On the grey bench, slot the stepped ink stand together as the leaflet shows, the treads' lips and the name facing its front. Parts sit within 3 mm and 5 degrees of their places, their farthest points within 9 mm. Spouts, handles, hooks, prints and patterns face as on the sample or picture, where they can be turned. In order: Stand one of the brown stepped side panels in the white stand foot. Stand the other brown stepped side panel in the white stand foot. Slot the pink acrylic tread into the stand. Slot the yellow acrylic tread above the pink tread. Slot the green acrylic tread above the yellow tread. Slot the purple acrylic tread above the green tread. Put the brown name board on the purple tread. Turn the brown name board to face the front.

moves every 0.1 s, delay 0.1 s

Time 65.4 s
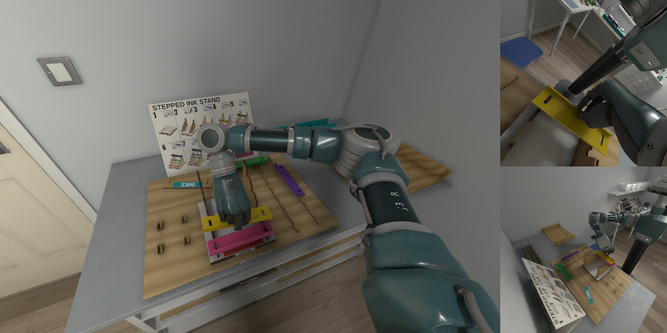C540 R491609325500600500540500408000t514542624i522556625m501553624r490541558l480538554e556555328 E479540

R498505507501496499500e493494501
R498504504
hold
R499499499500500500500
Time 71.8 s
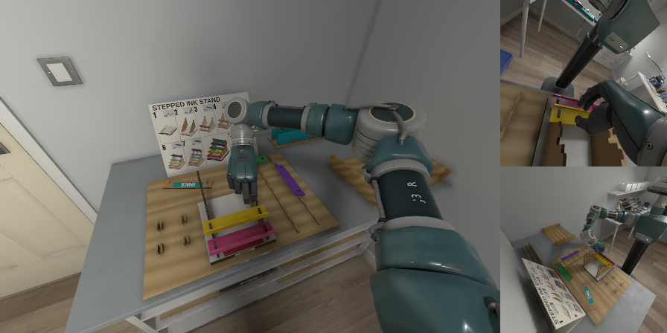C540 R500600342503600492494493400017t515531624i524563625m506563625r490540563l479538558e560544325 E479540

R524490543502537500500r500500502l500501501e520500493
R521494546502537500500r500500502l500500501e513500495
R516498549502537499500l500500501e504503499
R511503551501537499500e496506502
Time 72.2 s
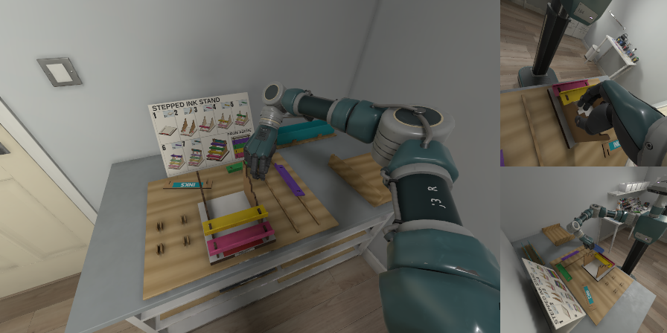C540 R509596361499600493445494417017t515530624i524563625m506563625r490540565l479539559e568544322 E479540

R506508551501537499500e492508503
R502512549502537499500e491514506
R498515546502537499500
R495516542502537499500
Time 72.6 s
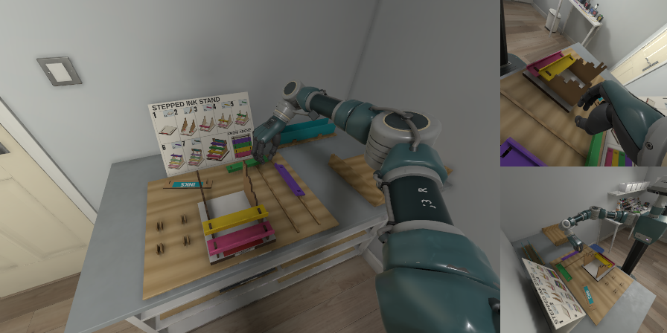C540 R512599379497600495413495450017t515530624i524563625m506563625r490540566l479539559e566547323 E479540

R493516537502538498500
R493515533502538498500
R493515529501537499500
R493516527501537499500e501500500
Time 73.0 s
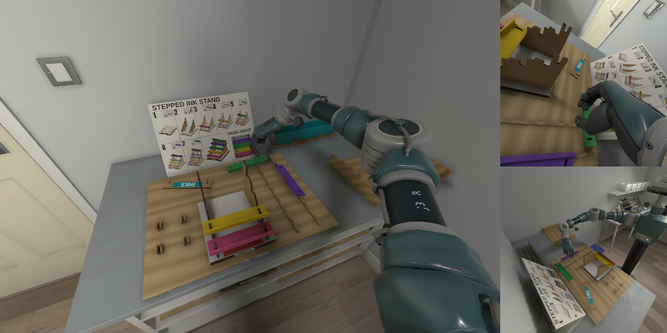C540 R510606398497600498400497508017t515530624i524563625m506563625r490540566l479539560e566551324 E479540

R492516525501538498500e499494500
R491515523501538498500e495491501
R491516521501537498500e490491502
R492518519500537498500e484492504
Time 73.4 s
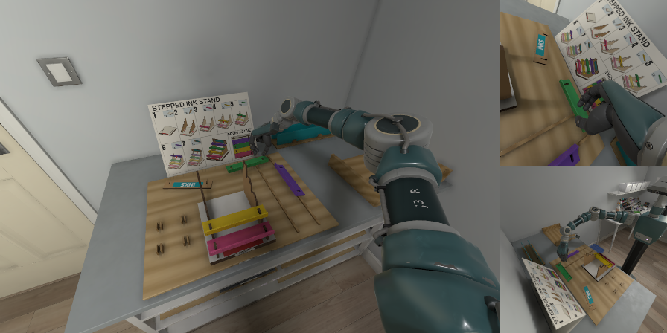C540 R508612408498600500418499557017t515530624i524563625m506563625r490540566l479539560e566549324 E479540

R492518515500535498500e481495506
R491519511500530498500e480499505
R492517506501523498500e483504506
R494514502501516499500e489506504
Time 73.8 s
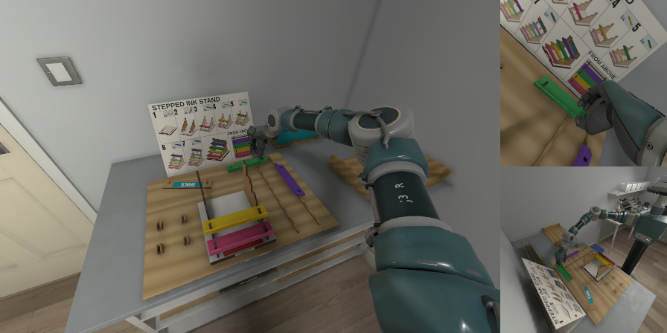C540 R505619415499600500451500587017t515530624i524563625m506563625r490540566l479539560e560546326 E479540

R497507499501509500500
R498502498
R498500498500500499500
hold
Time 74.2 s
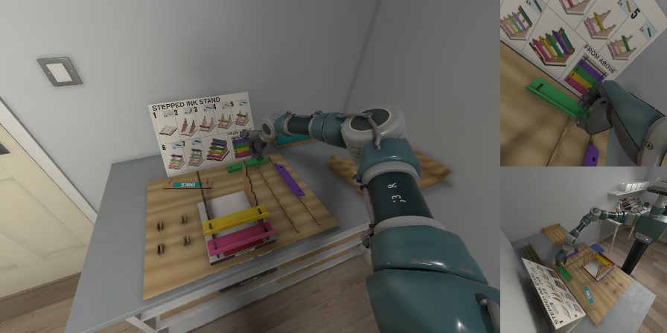C540 R504622416499600500461499592017t515530624i524563625m506563625r490540566l479539560e557547326 E479540

hold
R500499498
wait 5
R499499497
hold
hold
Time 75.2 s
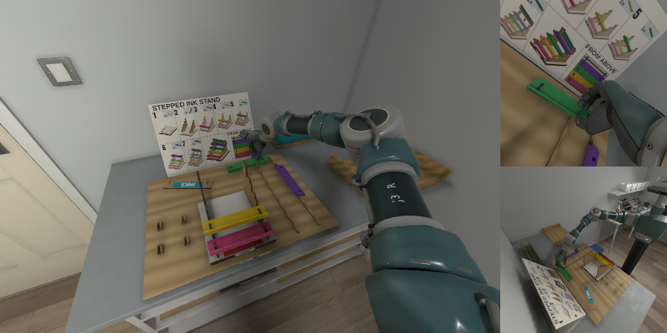C540 R504623416500600500460500592017t515530624i524563625m506563625r490540566l479539560e557547326 E479540

hold
R489504493502502498500e495503502
R480510489503503497500e492506503
R477514489503503497500e490509503
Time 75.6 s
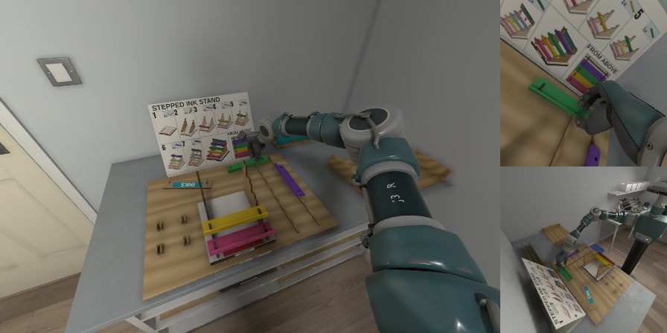C540 R501624414502600501462499592017t515530624i524563625m506563625r490540566l479539560e556546326 E479540

R485515493502502498500e491513504
R492515496502501499500e495515503
R498513497e498513502
R500507498e499511502
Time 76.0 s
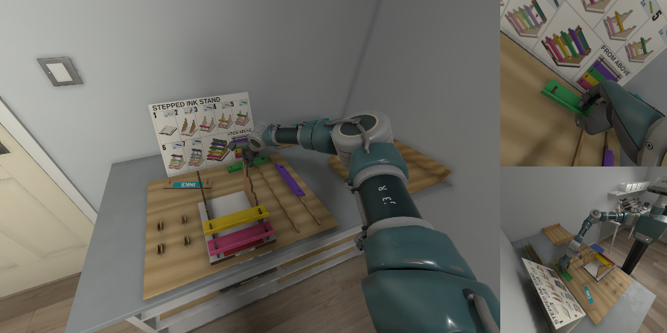C540 R496630412504600504464498593017t515530624i524563625m506563625r490540566l479539560e554550328 E479540

hold
hold
hold
Rt500504500i500495500m500495500
hold
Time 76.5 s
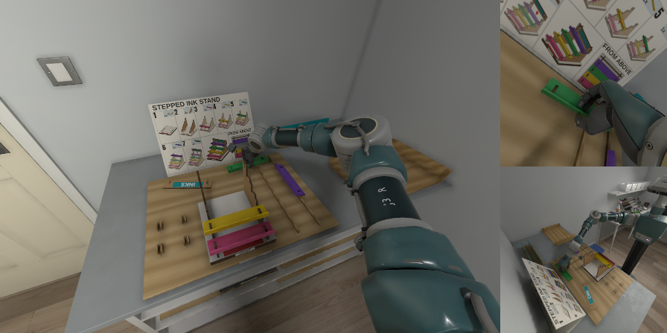C540 R496631412504600505464497593017t515530624i523563625m506563625r490540566l479539560e554552328 E479540

Ri500495500m500495500
Rt500503501i500494500m500495500
R500501498m500495500
Rt499504500i500494500m500495500
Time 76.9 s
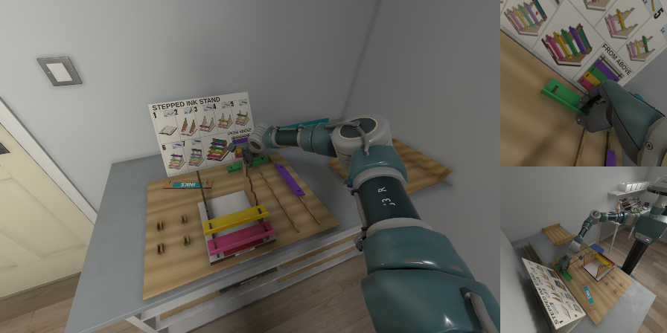C540 R496631412503600505464497593006t516535625i524557626m506556625r490540566l479539560e554552328 E479540

Rt499506500i500494500m500495500
Rt500504500m500499500
Rt501513495i498494497m500494497r500500499l500500499
Rt503526488i496488494m499489493r500500497l500500497
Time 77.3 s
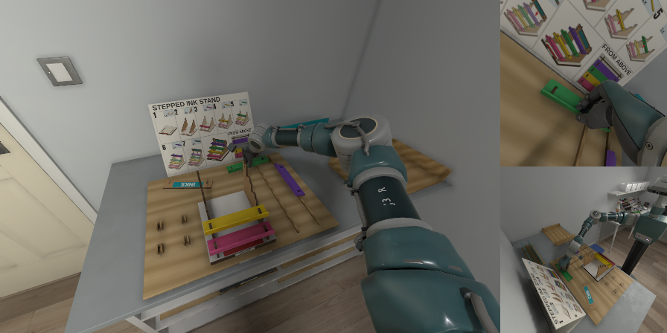C540 R496630413503600505464497593001t515537625i524553626m506553626r490540566l479539559e554552328 E479540

Rt505534481i495484491m498484490l501500497
Rr500500497
Rt504534483i495484493m498484491r500500497l501501497
Ri492487494
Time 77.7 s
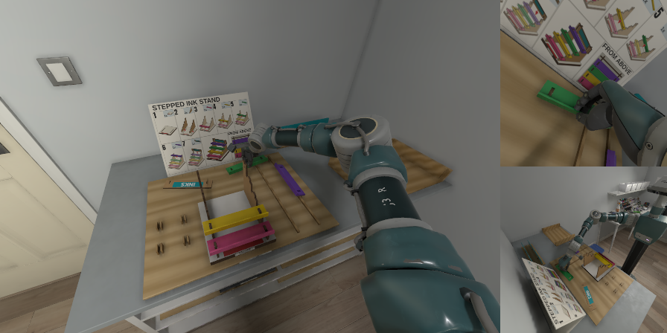C540 R496631412504600505464497593000t516538624i527550624m508552624r490540562l479539556e554552328 E479540

Rt505535482i494486493r500500497l500500498
Rt506533483i499483492r500500497l500500498
hold
hold
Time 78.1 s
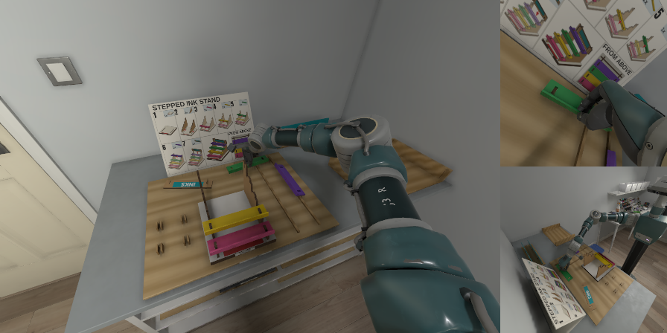C540 R496631412503600505464497593000t514539624i520552625m506552625r491540558l479540553e554552328 E479540

Rr499501498l500501499
hold
hold
Rl502498502
Rr500501500
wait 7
R500492498
R499484495
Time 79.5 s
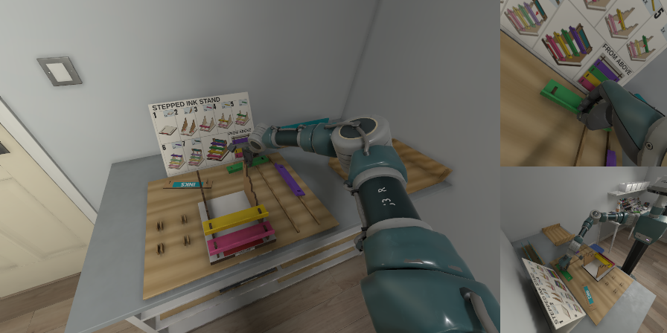C540 R496631412503600505464497593000t514539624i520552625m506552625r490541557l480539554e554552328 E479540

R496472487499501500500
R493465476
R490456466499501501500e518471491
R489452458e520468488
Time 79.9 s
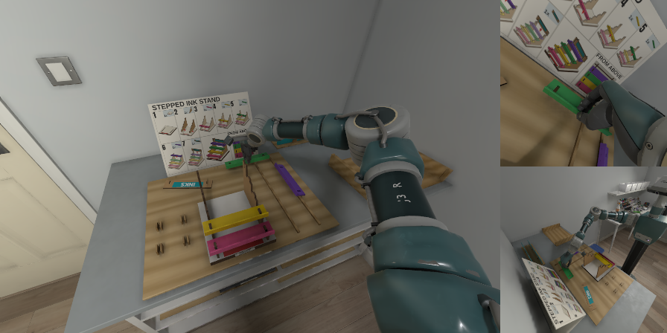C540 R495622408504600504465498594000t515539624i520552626m506551625r490541557l480539554e558546326 E479540

R489448456e519467486
R490446456499500501500e518470485
R492445456e518473484
R494447454e517475483
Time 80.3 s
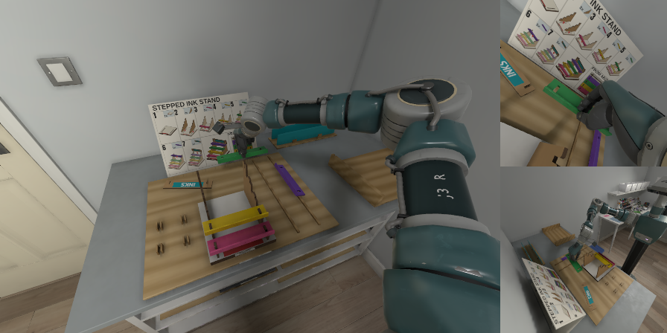C540 R491599390502600503465498594000t515539624i520552626m506551625r490541557l480539554e566533320 E479540

R495455448e517478483
R495465442499500500500e517482483
R497483436e517489485
R498501433e515495488
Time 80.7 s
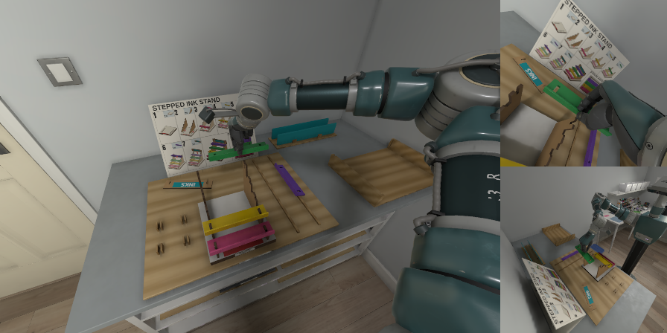C540 R489582369501600503465497594000t515539624i520552626m506551625r490541557l480539554e574523313 E479540

R498517434498500500500e512500493
R498527437e506503498
R497534446499501500500e500507504
R497536458e494509508
